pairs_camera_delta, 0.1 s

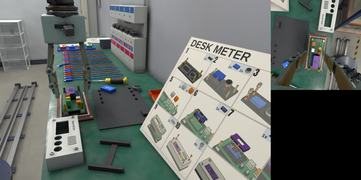R -219 -4 690, -2 92 39, -95 11 -30, 82. Base. Camera 346, 1 -92 -40

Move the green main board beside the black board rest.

position x=-1 y=+17 z=+7 rotation rx=+0.1 ry=+0.0 rz=-0.1 | base forward=+0 left=+0 turn_left=+0.0
